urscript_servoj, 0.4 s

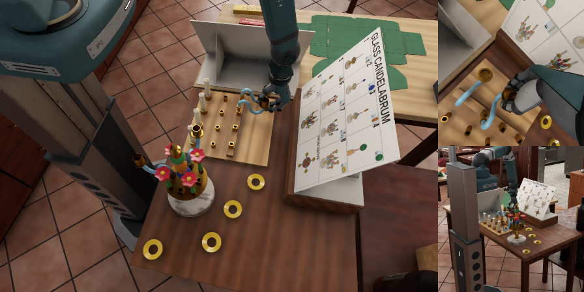R joints -24 78 84 18 24, 471 211 113, -60 0 -80, 80 0 -60, 21, tips 15 29 124, 24 65 125, 6 66 125. Torso joints 936. Base. Camera 474 -380 799, -15 50 -86, 98 21 -5
servoj([-0.4143, 1.3608, 1.4664, 0.3105, 0.4157])
rq_move(198)
set_thumb([0.015, 0.029, 0.124])
set_index([0.024, 0.065, 0.125])
set_middle([0.006, 0.066, 0.125])
set_torso([0.936])
set_base([0.000, 0.000, 0.0000])

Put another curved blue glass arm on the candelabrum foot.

servoj([-0.4153, 1.2828, 1.5295, 0.3296, 0.4165])
rq_move(241)
set_thumb([0.015, 0.036, 0.122])
set_index([0.023, 0.060, 0.124])
set_middle([0.006, 0.061, 0.123])
set_base([0.000, 0.000, 0.0002])
